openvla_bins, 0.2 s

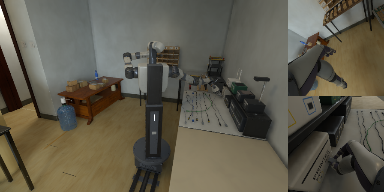R 944 -12 1772, 61 79 13, -30 37 -88, 2, tips 17 35 123, 16 60 125, 6 45 62, -10 43 55, -22 42 51. L 128 -368 1901, 1 92 39, 6 39 -92, 96, tips 15 12 123, 21 -106 124, 4 -106 125, -13 -107 122, -28 -104 102. Base. Camera 719, -1 -92 -39

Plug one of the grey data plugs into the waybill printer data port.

128 128 128 128 128 128 1 125 107 137 123 152 140 128 128 128 128 128 128 128 128 128 128 128 128 128 128 128 255 128 128 128 128 128 128 128 128 128 128 128 128 128 128 128 128 128 128
